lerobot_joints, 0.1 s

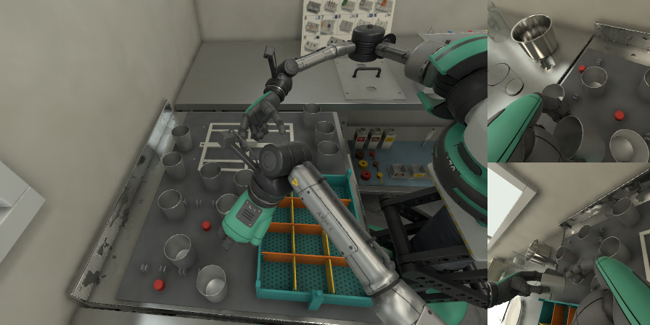R joints 94 61 -81 103 133 -34 52, 554 -56 205, -25 96 -16, 91 17 -37, 80, tips 15 -1 125, 24 95 126, 6 94 126, -10 41 66, -22 39 59. L joints 106 41 -83 97 69 -94 118, 599 138 137, 10 -38 -92, -54 -80 28, 50, tips 16 -14 124, 24 -79 125, 6 -79 125, -9 -40 59, -21 -40 54. Torso joints 177. Base. Camera 533 397 624, 11 -66 -74, -99 -9 -7
{"right_j1.pos": 93.7, "right_j2.pos": 60.6, "right_j3.pos": -80.7, "right_j4.pos": 103.0, "right_j5.pos": 132.6, "right_j6.pos": -34.4, "right_j7.pos": 51.7, "right_grip.pos": 83, "right_thumb_x.pos": 15.3, "right_thumb_y.pos": -0.6, "right_thumb_z.pos": 124.8, "right_index_x.pos": 23.7, "right_index_y.pos": 94.5, "right_index_z.pos": 125.6, "right_middle_x.pos": 6.3, "right_middle_y.pos": 94.4, "right_middle_z.pos": 125.8, "right_ring_x.pos": -9.9, "right_ring_y.pos": 40.5, "right_ring_z.pos": 66.0, "right_little_x.pos": -21.6, "right_little_y.pos": 39.4, "right_little_z.pos": 59.2, "left_j1.pos": 106.0, "left_j2.pos": 41.1, "left_j3.pos": -82.9, "left_j4.pos": 97.2, "left_j5.pos": 68.7, "left_j6.pos": -93.9, "left_j7.pos": 117.6, "left_grip.pos": 52, "left_thumb_x.pos": 15.5, "left_thumb_y.pos": -13.8, "left_thumb_z.pos": 124.3, "left_index_x.pos": 23.8, "left_index_y.pos": -78.8, "left_index_z.pos": 125.3, "left_middle_x.pos": 6.0, "left_middle_y.pos": -78.9, "left_middle_z.pos": 125.0, "left_ring_x.pos": -9.5, "left_ring_y.pos": -40.3, "left_ring_z.pos": 59.3, "left_little_x.pos": -21.1, "left_little_y.pos": -40.2, "left_little_z.pos": 53.7, "t1.pos": 176.7, "forward.pos": 0.0, "left.pos": 0.0, "turn_left.pos": 0.0}

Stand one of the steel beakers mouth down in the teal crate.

{"right_j1.pos": 98.1, "right_j2.pos": 58.4, "right_j3.pos": -85.5, "right_j4.pos": 103.9, "right_j5.pos": 128.4, "right_j6.pos": -31.4, "right_j7.pos": 65.8, "right_grip.pos": 83, "right_thumb_x.pos": 15.4, "right_thumb_y.pos": 0.4, "right_thumb_z.pos": 124.7, "right_index_x.pos": 23.7, "right_index_y.pos": 94.7, "right_index_z.pos": 125.6, "right_middle_x.pos": 6.2, "right_middle_y.pos": 93.7, "right_middle_z.pos": 125.8, "right_ring_x.pos": -9.9, "right_ring_y.pos": 40.6, "right_ring_z.pos": 65.4, "right_little_x.pos": -21.4, "right_little_y.pos": 39.4, "right_little_z.pos": 58.9, "left_j1.pos": 101.8, "left_j2.pos": 49.3, "left_j3.pos": -76.1, "left_j4.pos": 100.8, "left_j5.pos": 76.9, "left_j6.pos": -83.1, "left_j7.pos": 116.5, "left_grip.pos": 37, "left_thumb_x.pos": 16.7, "left_thumb_y.pos": -35.5, "left_thumb_z.pos": 120.8, "left_index_x.pos": 22.7, "left_index_y.pos": -68.0, "left_index_z.pos": 123.6, "left_middle_x.pos": 6.1, "left_middle_y.pos": -67.0, "left_middle_z.pos": 122.1, "left_ring_x.pos": -9.5, "left_ring_y.pos": -40.8, "left_ring_z.pos": 57.6, "left_little_x.pos": -21.0, "left_little_y.pos": -40.6, "left_little_z.pos": 52.7, "t1.pos": 176.0, "forward.pos": 0.1, "left.pos": 0.0, "turn_left.pos": 0.0}
